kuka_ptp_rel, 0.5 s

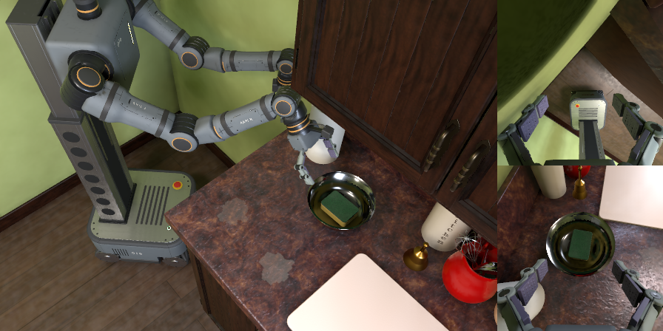R joints 56 3 69 -18 -92 27, 733 -324 1060, 50 -35 -79, -57 -82 0, 106. L joints 48 -16 53 -11 -102 10, 623 75 863, 0 0 -100, 0 -100 0, 106. Torso joints 702. Camera 590 -1073 2110, -5 58 -81, 100 8 -1

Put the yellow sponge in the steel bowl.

END
